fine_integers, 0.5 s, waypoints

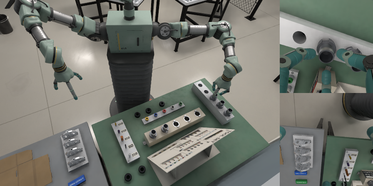R 397 -335 318, 0 0 -100, 0 100 0, 142, tips 0 -82 147, 71 41 147, -71 41 147. L 331 585 149, 0 0 -100, 28 96 0, 42, tips 0 29 147, 25 -15 147, -26 -15 147. Base. Camera 980 32 1044, -59 2 -80, 3 100 1
39687,-33518,31839,0,-31396,-13,14210,0,-8183,14668,7069,4080,14675,-7070,4080,14674,33099,58536,14855,-4458,-31058,31,4227,0,2860,14699,2524,-1452,14675,-2573,-1479,14662,0,0,0

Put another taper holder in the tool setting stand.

39705,-33497,31836,-2,-31403,-27,14210,0,-8180,14669,7068,4079,14675,-7068,4079,14675,33169,58430,12053,-10086,-29731,-44,1377,0,1701,14701,1604,-909,14681,-1836,-988,14663,-11,8,-3
